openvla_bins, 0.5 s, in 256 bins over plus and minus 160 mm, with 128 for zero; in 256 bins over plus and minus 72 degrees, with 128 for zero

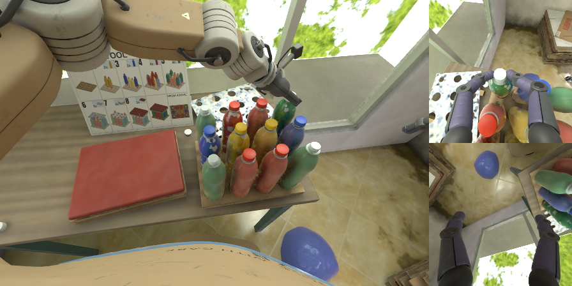R 439 -4 317, 7 46 89, -91 -34 24, 126, tips 0 -74 146, 0 74 147. L 216 -135 504, 70 12 71, 41 75 -52, 19, tips 0 18 146, 0 -18 146. Base. Head 7 55. Camera 1386, 0 -57 -82

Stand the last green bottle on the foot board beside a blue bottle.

128 128 128 128 128 128 255 128 128 128 128 128 128 126 129 129 128 128 128 9 128 128 128 128 128 128 128 128 128 128 128
